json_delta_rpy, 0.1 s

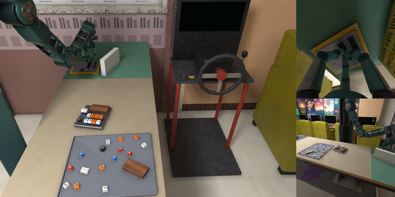R 455 326 852, -1 0 -100, -9 -100 0, 4, tips 0 -14 152, 3 2 151, -12 7 152. Base. Camera -61 -949 1495, 50 64 -58, 79 -62 1

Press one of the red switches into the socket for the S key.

{"arm": {"position": {"x": 0.6, "y": -0.4, "z": -1.9}, "grip": 0.00}}
